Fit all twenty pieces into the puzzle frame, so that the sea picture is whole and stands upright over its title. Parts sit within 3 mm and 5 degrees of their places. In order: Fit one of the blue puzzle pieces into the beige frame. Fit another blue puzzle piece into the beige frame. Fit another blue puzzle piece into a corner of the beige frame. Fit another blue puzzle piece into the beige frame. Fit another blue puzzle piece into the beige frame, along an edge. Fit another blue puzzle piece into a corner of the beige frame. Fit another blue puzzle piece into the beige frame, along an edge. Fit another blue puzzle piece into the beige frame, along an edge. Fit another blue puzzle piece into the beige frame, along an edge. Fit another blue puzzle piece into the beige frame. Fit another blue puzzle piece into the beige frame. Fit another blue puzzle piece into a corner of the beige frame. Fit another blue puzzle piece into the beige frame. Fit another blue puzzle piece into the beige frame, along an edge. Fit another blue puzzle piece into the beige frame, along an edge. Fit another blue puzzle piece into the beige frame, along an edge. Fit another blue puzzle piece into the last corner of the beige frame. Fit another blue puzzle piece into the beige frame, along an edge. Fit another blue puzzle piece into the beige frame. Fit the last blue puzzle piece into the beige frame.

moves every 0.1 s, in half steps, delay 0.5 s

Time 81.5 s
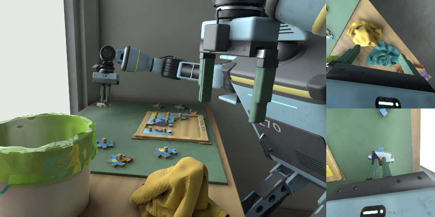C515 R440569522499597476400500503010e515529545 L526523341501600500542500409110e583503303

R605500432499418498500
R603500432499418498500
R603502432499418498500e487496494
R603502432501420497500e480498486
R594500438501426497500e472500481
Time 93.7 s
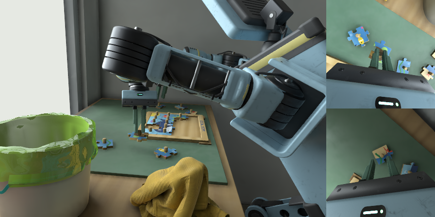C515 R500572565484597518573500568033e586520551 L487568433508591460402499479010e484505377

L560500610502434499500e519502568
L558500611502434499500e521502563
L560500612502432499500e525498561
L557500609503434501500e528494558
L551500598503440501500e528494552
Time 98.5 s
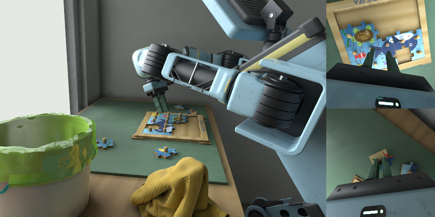C515 R501570566485597519579501562010e586519551 L503571498534591475440500420032e500513435

R549500435500596500500 L402500483501600502500e482478481
R550500433500600500500 L398498482501602502500e467470461
R550500433500598500500e498484494 L398498482501602502500e453474443
R552502432497598499500e504460494 L401500485501602502500e448480434
R553500429498602501500e509460497 L397498487501606502500e448480421
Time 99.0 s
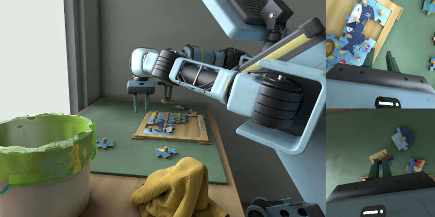C515 R511570553500597524600501498010e587515551 L480571493505591459400501491032e507518444

R550500428498602501500e515482505 L399498486501606502500e451484418
R551502430498602501500e518496515 L401500485500606500500e450492416
R544500435498596501500e523494515 L406500488502598499500e461502423
R539500443498582501500e524492514 L417500488502588499500
R527506458497558499500e517504513 L439500491501564502500
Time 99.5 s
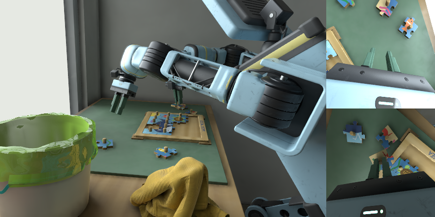C515 R525570535519597515559501419010e587511550 L453571488469591473434501575032e499512433

R516514475497534499500e510514511 L464500496501538502500
R508520488497516499500e505518509 L485502499500520500500
R501518497500506500500
R500514500
hold
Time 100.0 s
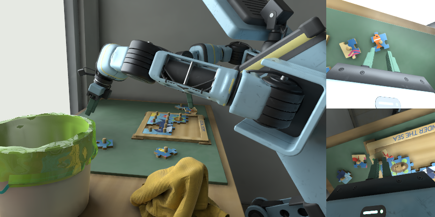C515 R537570518523597496480501402010e592507553 L428571483460591506517500599032e488512414

hold
hold
hold
hold
L501500502
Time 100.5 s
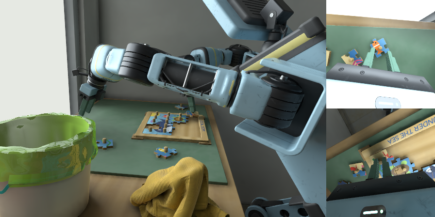C515 R539574516524597493469501405010e593510554 L425571483461591512529500596032e487513411

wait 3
R500506500499500503500 L494512502
R500512500 L488526502
R500518500 L486536503
R499520498 L486536503
R499518498 L488526502
R500512500 L492518503
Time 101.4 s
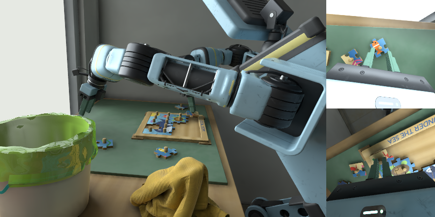C515 R539574516523597493469501405010e593510555 L425571483461591512529500596032e487513411

R501506502
hold
hold
hold
R500500500500500500522 L500500500502500499467
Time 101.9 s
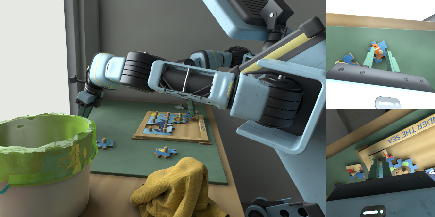C515 R539578515523597492469500405010e593513555 L422579484461591512529500596032e487519415

hold
L500500500500500500500
hold
hold
hold
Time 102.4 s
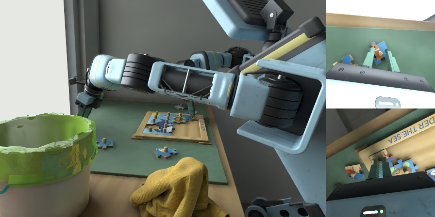C515 R539579516522597492469500405011e593513555 L422580484461591512529500596030e487520415

R500490500 L499486498
R500472500 L499460498
R501464504501500502500 L506446500500498500500
R501470515501500504500 L519452499500494500500
R503482537503500509500 L544470497500486500500
R503492565506498517500e549490523 L576486491500476500500e496456467
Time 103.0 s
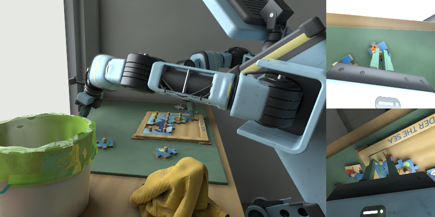C515 R539579516522597492469500405032e593513555 L422580484461591512529500596010e487520415

R505498583508498521500 L605496489500468500500e500456470
R505502590506498523500 L621500487499462498500e506458481
R505502577508498521500 L629502486499458498500e509464497
R502498552505498513500 L632500488499458498500e514466508
R501500527503500508500 L633504485499458496500e516472522
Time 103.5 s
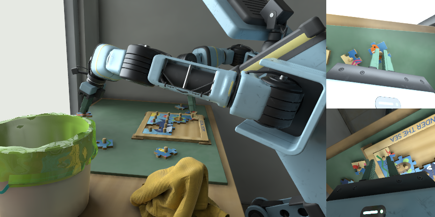C515 R539572519519598494469500405032e597510557 L426569484460591510524500597010e487513412

R500500511 L631502486499458498500e519476527
L632500488499458498500e521480533
R500500500 L634500487499458498500e525478540
L634502487499458498500e529478543
L634502489499458498500
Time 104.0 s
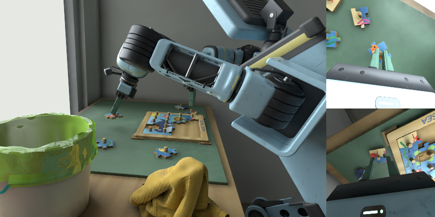C515 R540572539501600499471500404032e612511564 L458569481459591497490499600010e488502408

L628502489499460498500
L615502489499464498500
L586506492499472498500e526494537
L554512495499484498500
L527518499499492498500
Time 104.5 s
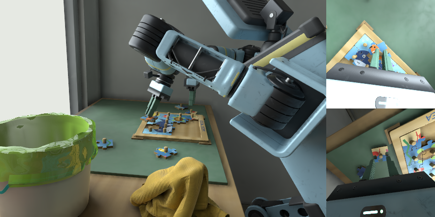C515 R540572541500600500470500404032e613511564 L493569478463591482454499589010e494496416

L513522500
L503516501
hold
hold
hold
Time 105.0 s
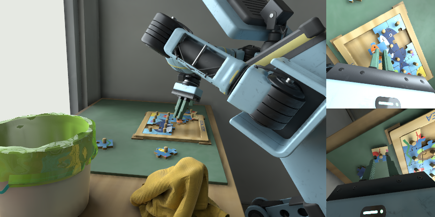C515 R540572541500600500470500404032e613511564 L519570476469591472431499572010e501494426

R500512500 L498506501498500501500
R500526500 L498512501
R498534501 L498518501498498501500
R498536501 L500520500
R499528498 L500518500
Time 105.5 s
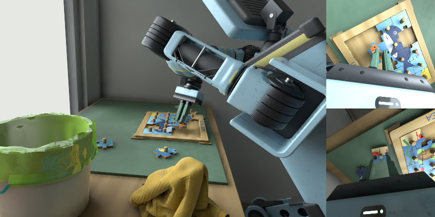C515 R540572541500600500470500404032e613511564 L520573476471591472430500571010e501496428

R499518498 L500512500
L500506500
hold
hold
hold
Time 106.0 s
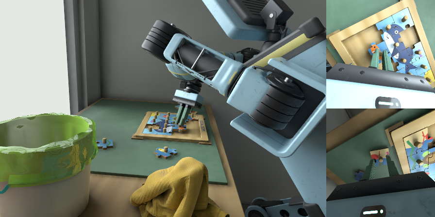C515 R540579541500600500470500404032e612514564 L520577476471591470429500571010e501498429

hold
hold
R500500500500500500467 L500502500499500498523
hold
hold
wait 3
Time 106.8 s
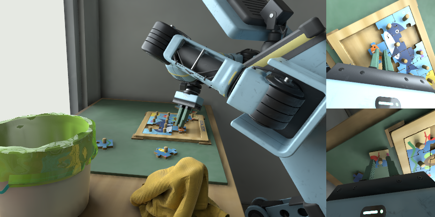C515 R540581541500600500470500404032e612515564 L520578476470591470429500571010e501499430

L500490500
L500472500
R500486500 L495462498500498500500e504474488
R500460500 L485468493500496500500
R500448496500498500500e502472495 L464480483502492499500
R501456485500496500500e497470492 L437492474504486499500
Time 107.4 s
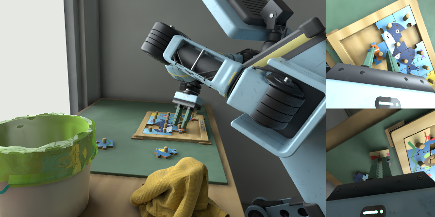C515 R540581541500600500470500404010e612515564 L520578476471591470429501571033e501499430

R496472461500492500500e486478490 L412498464504480499500
R493488430499488498500 L399502458503478497500
R491496405500484500500 L392500457505476496500
R489502389500480500500 L389502453505474496500
R489502389500480500500 L390500455506476498500e476510434
